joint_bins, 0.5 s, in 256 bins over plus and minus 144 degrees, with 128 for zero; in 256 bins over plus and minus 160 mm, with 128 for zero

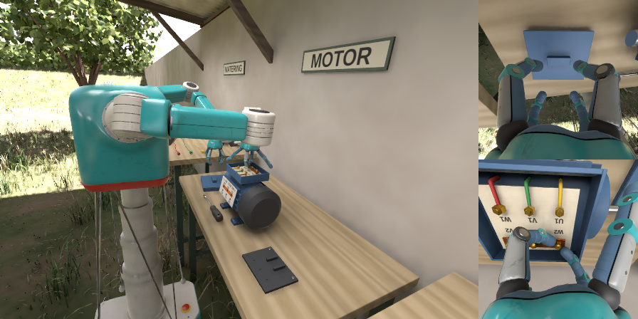R joints 83 29 -72 88 -94 89 -156, 459 -53 960, -1 0 -100, 64 77 0, 15, tips 0 -14 111, 96 0 108, 0 14 112, -96 0 108. L joints 86 59 -98 119 -96 65 27, 383 214 895, 1 0 -100, 63 -78 1, 64, tips 0 38 123, 38 0 123, 0 -39 123, -38 0 123. Torso joints 468. Base. Camera 81 -885 1291, 35 88 -32, 93 -36 5

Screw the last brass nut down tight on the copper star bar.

128 128 128 128 128 128 128 10 128 132 127 128 128 128 128 124 127 128 128 128 128 128 128 128 128 128 128 129 128 128 128 128 128 128 128 128 128 128 128 128 128 128 128 128
